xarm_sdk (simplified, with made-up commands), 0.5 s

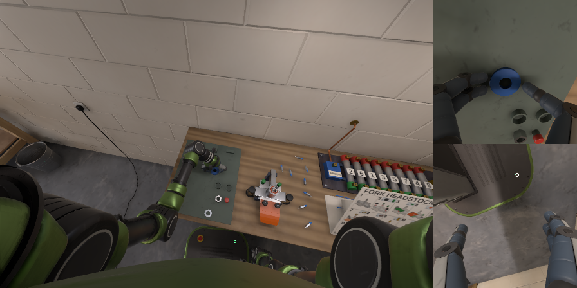R 31 -206 538, 9 -3 -100, 95 -29 9, 126, tips 0 -75 146, 12 74 147, -12 74 147. L 479 47 835, -1 -11 -99, -12 -99 11, 54, tips 0 37 134, 12 -34 134, -12 -34 134. Base. Camera 99 6 1727, 54 4 -84, 8 -100 0
right.set_servo_cartesian([31.4, -206.1, 537.7, 174.9, 0.1, 72.9])
right.set_gripper_position(850)
right.move_thumb(0.0, -74.9, 145.6)
right.move_index(11.5, 73.7, 146.7)
right.move_middle(-11.5, 73.7, 146.7)
left.set_servo_cartesian([479.4, 47.2, 835.0, 173.6, 0.0, -7.0])
left.set_gripper_position(365)
left.move_thumb(0.0, 36.8, 134.1)
left.move_index(11.5, -34.5, 133.9)
left.move_middle(-11.5, -34.5, 133.9)
base.move(0.0, 0.0, 0.0)

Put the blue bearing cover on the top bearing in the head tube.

right.set_servo_cartesian([31.5, -206.2, 537.8, 174.9, 0.0, 72.9])
right.move_thumb(0.0, -74.8, 145.6)
left.set_servo_cartesian([479.1, 47.1, 829.6, 173.0, -0.1, -7.0])
left.set_gripper_position(295)
left.move_thumb(0.0, 31.8, 130.1)
left.move_index(11.5, -29.5, 131.0)
left.move_middle(-11.5, -29.5, 131.0)
base.move(0.0, -0.1, 0.0)
